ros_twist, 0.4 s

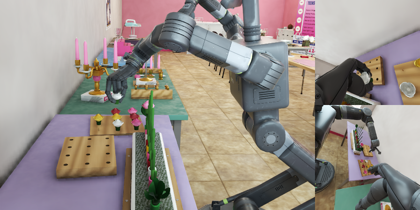R 291 -330 396, 0 0 -100, 50 86 0, 96, tips 15 -12 123, 21 106 124, 4 106 125, -13 107 122, -28 104 102. L 571 109 166, 2 17 -98, -80 -59 -12, 14, tips 15 -30 123, 24 -58 125, 6 -59 125, -10 -42 57, -22 -41 52. Base. Camera 385 1259 501, 2 -96 -29, -100 -3 3

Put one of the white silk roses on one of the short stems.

right_twist: {linear: {x: 0.000, y: 0.000, z: 0.000}, angular: {x: 0.00, y: 0.00, z: 0.00}}
right_gripper: {position: 0.096}
right_thumb: {thumb_x: 0.000, thumb_y: 0.000, thumb_z: 0.000}
right_index: {index_x: 0.000, index_y: 0.000, index_z: 0.000}
right_middle: {middle_x: 0.000, middle_y: 0.000, middle_z: 0.000}
right_ring: {ring_x: 0.000, ring_y: 0.000, ring_z: 0.000}
right_little: {little_x: 0.000, little_y: 0.000, little_z: 0.000}
left_twist: {linear: {x: -0.167, y: 0.126, z: 0.108}, angular: {x: 0.25, y: 0.08, z: -0.28}}
left_gripper: {position: 0.000}
left_thumb: {thumb_x: -0.003, thumb_y: 0.001, thumb_z: 0.000}
left_index: {index_x: 0.000, index_y: 0.000, index_z: 0.000}
left_middle: {middle_x: 0.000, middle_y: 0.000, middle_z: 0.000}
left_ring: {ring_x: 0.000, ring_y: 0.000, ring_z: 0.000}
left_little: {little_x: 0.000, little_y: 0.000, little_z: 0.000}
cmd_vel: {linear: {x: 0.000, y: 0.000}, angular: {z: 0.000}}
